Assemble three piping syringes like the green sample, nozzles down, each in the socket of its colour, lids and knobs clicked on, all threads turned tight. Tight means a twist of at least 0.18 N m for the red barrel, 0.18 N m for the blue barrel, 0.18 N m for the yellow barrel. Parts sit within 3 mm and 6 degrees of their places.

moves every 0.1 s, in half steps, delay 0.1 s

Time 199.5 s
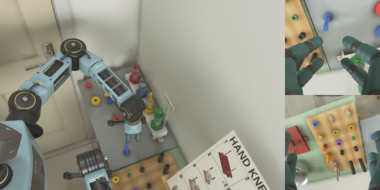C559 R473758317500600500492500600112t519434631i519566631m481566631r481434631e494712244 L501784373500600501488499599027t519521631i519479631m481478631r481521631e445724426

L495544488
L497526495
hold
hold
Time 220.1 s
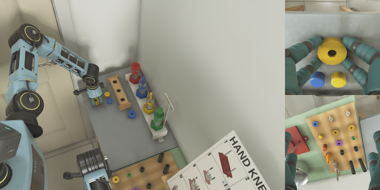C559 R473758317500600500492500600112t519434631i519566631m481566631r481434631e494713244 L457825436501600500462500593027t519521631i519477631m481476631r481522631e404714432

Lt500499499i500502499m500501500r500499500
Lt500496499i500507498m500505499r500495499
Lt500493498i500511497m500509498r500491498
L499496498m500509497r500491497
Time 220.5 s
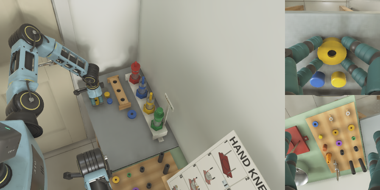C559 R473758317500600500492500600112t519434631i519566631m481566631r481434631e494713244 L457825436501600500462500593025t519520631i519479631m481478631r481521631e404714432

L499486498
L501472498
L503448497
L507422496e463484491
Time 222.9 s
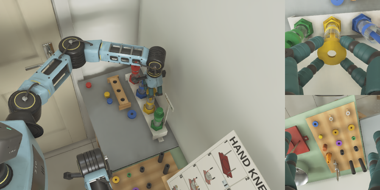C559 R473758317500600500492500600112t519434631i519566631m481566631r481434631e494713244 L522776421499600500470500595021t519518631i519480631m481479631r481520631e445722426

L499502498t499496499i501508498m501508498r501492498
Lm501508498
Li501508497r501492497
Li501508497m501508497r501491497
hold
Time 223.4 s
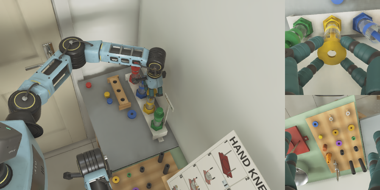C559 R473758317500600500492500600112t519434631i519566631m481566631r481434631e494713244 L522777421500600500470500595022t519518631i519480631m481479631r481520631e445723426

L496502499
L497508497
L497516497
L499520498
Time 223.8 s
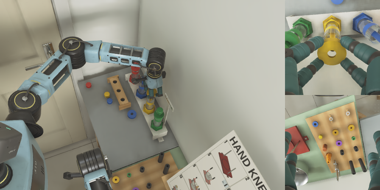C559 R473758317500600500492500600112t519434631i519566631m481566631r481434631e494713244 L522778421500600500470500595022t519518631i519480631m481479630r481520631e445723426

L498522499501500498500
L494524498503500490500
L493526496505500483500
L489524495507500477500
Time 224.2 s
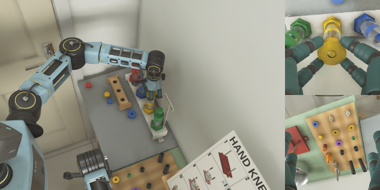C559 R473758317500600500492500600112t519434631i519566631m481566631r481434631e494713244 L522782421501600501470500595022t519518631i519480631m481479630r481520631e444724426

L491518495507500477500
L493512496503500482500
L495506496
L499502498
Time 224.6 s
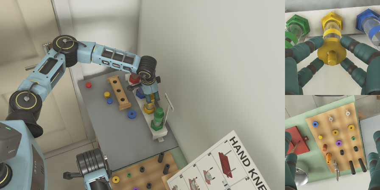C559 R473758317500600500492500600112t519434631i519566631m481566631r481434631e494713244 L521786421514599505470500595022t519518631i519480631m481479630r481520631e437724429

L502500499
hold
L502498499499502502500
L502500499497502510500
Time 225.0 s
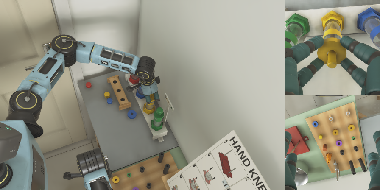C559 R473758317500600500492500600112t519434631i519566631m481566631r481434631e494713244 L521786421516599505470500595022t519518631i519480631m481479630r481520631e437724429

L502502499495500517500
L502504499496500522500
L501504498495500524500
L499502498
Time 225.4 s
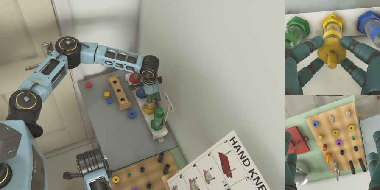C559 R473758317500600500492500600112t519434631i519566631m481566631r481434631e494713244 L522787421507600502470500596022t519518631i519480631m481479630r481520631e442725427

L499500498498500508500
hold
hold
hold
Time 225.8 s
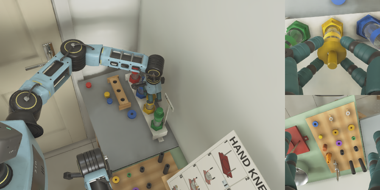C559 R473758317500600500492500600112t519434631i519566631m481566631r481434631e494713244 L522788421500600500471500596022t519518631i519480631m481479630r481520631e445726425

Lt500494498i501508498m501509498r501490497
L498500499t500490496i501515495m501515495r501484494
L498504499t500488495i501519493m501519493r501480492
L498508499i501519493m501519493r501480492
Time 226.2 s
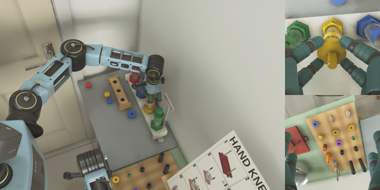C559 R473758317500600500492500600112t519434631i519566631m481566631r481434631e494713244 L522788421500600500471500596021t519517630i519481631m481479630r481520630e445726425

L499510498t499489496i501519493m501519493r501481493
L497510497t499488495i501520492m501520492r501481492
L497512497t499486495i501523491m501522491r501478491
L498512499t499485494i501526489m501525489r501475489
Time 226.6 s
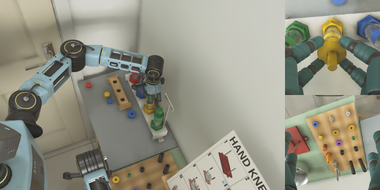C559 R473758317500600500492500600112t519434631i519566631m481566631r481434631e494713244 L522789421501600500471500596020t519517630i519481631m481480630r481518630e445726425

L498512499t499484493i501527488m501526488r501474488
Li501526488m501526488r501474488
Li501526488m501525489r501474488
hold
Lt499486495i501522491m501522491r501478490
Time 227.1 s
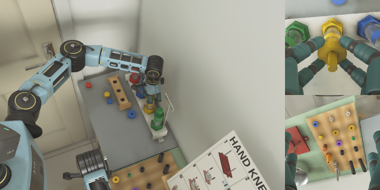C559 R473758317500600500492500600112t519434631i519566631m481566631r481434631e494713244 L522789421501600500470501596019t520517630i519482630m481481630r481519630e445726425

Lt499494498i500510497m500509497r500490497
L499508498t500501500i500499500m500499500r500501500
L499506498t500503500i500497500m500497500r500503500
L499504498t500504500i500496500m500496500r500504500
L498502499t499514500i500487500m500486501r500512500
Lt499516500i500486500m500484501r500514500
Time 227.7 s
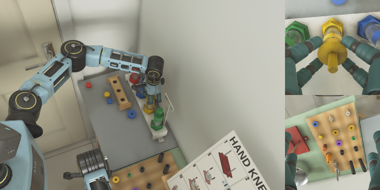C559 R473758317500600500492500600112t519434631i519566631m481566631r481434631e494713244 L522790421500600500471500596028t520521630i519477631m481477630r481523630e446726425

L497486497t499511501i500490501m500491501r500510501
L495472496t500503501i500496501r500504501
L488450492m500501500
L477436487500498500500i500501500r500499500
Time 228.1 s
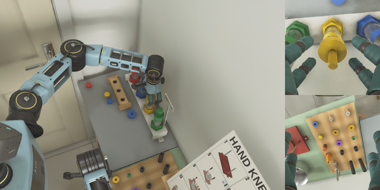C559 R473758317500600500492500600112t519434631i519566631m481566631r481434631e494713244 L522787421500600500471500596052t519534631i519466631m481466631r481534631e445726425

L452454471500496500500t500499500
L429492460500494500500
L420538455499494502500
L425572459
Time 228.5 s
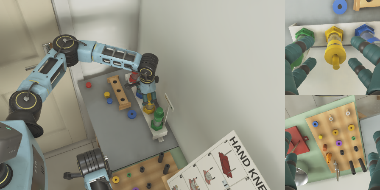C559 R473758317500600500492500600112t519434631i519566631m481566631r481434631e494713244 L514781416501600501468500595050t519533631i519467631m481467631r481533631e439723429

L439594467498496501500
L452606473
L463610478
L472608483499498502500
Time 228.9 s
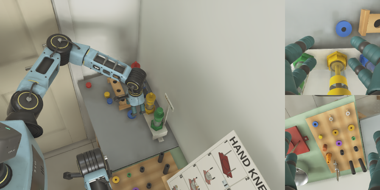C559 R473758317500600500492500600112t519434631i519566631m481566631r481434631e494713244 L504798411500600500466500594050t519533631i519467631m481467631r481533631e432725430

L480596490
L488582492e519520491
L493562496501500498500
L497544497
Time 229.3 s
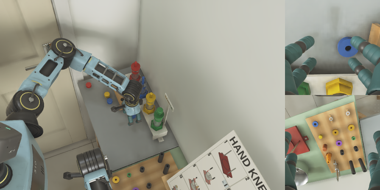C559 R473758317500600500492500600112t519434631i519566631m481566631r481434631e494713244 L501815409499600500465500594050t519533631i519467631m481467631r481533631e433729429

L496524499
hold
hold
L499500498
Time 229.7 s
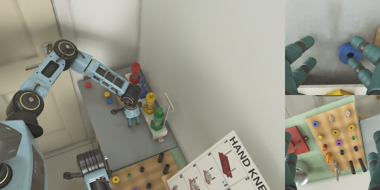C559 R473758317500600500492500600112t519434631i519566631m481566631r481434631e494713244 L500819409500600500466500594050t519533631i519467631m481467631r481533631e434730429

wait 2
L498504499
L498510499
L498514499
L499514498
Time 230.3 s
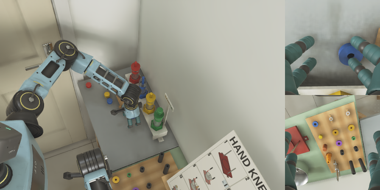C559 R473758317500600500492500600112t519434631i519566631m481566631r481434631e494713244 L500821409500600500466500594050t519533631i519467631m481467631r481533631e435731429

L499512498
hold
L499502498
L498500493
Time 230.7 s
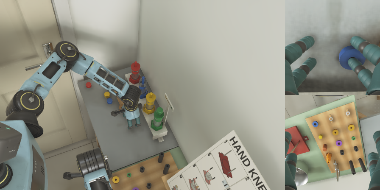C559 R473758317500600500492500600112t519434631i519566631m481566631r481434631e494713244 L501823409500600500466500594050t519533631i519467631m481467631r481533631e435732428

L496500486
L496498480
L495498474
L495498469
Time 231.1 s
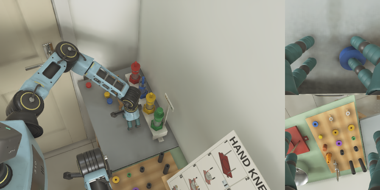C559 R473758317500600500492500600112t519434631i519566631m481566631r481434631e494713244 L500823407500600500466500594050t519533631i519467631m481467631r481533631e436732428

L494498473
L496498480
L496498486
L498498493
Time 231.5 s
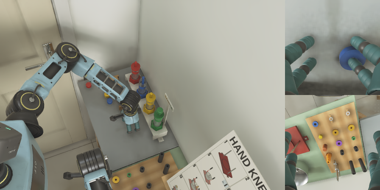C559 R473758317500600500492500600112t519434631i519566631m481566631r481434631e494713244 L500823403500600500466500594050t519533631i519467631m481467631r481533631e436733428

L499492498
L498484499
L499478504
L500478508
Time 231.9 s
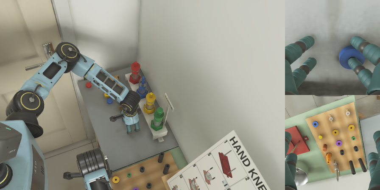C559 R473758317500600500492500600112t519434631i519566631m481566631r481434631e494713244 L500822403500600500466500594050t519533631i519467631m481467631r481533631e436732428

L502484520
L505490533
L507496540
L506498537
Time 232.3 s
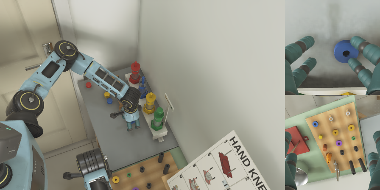C559 R473758317500600500492500600112t519434631i519566631m481566631r481434631e494713244 L500819406500600500466500594050t519533631i519467631m481467631r481533631e435731429

L505498526
L501498517
hold
hold
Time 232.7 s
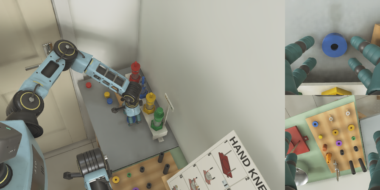C559 R473758317500600500492500600112t519434631i519566631m481566631r481434631e494713244 L501819411500600500466500594050t519533631i519467631m481467631r481533631e434731429

hold
L498512499500496500500t500496500i500504500m500503500r500497500
L498524501500492500500t500495500i500505500m500505500r500495500
L498528501t500495500i500505500
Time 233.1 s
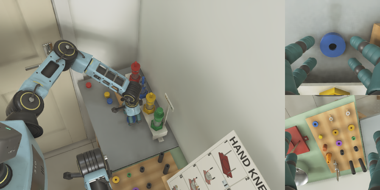C559 R473758317500600500492500600112t519434631i519566631m481566631r481434631e494713244 L501821412500600500464500593047t519531631i519468631m481468631r481532631e434731429

L498522499t500495500i500505500m500505500r500495500
L498514499t500495500i500505500m500505500r500495500
L499506498t500495500i500506500m500505500r500495500
L499502498t500495500i500506500m500505500r500495500
